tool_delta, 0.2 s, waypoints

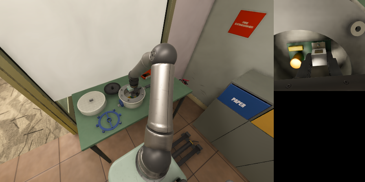R -23 675 581, 0 100 0, 87 -1 50, 29. Base. Camera 723, 0 73 68, 100 0 0

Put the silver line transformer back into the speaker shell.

R500500500500500500515 B500500500
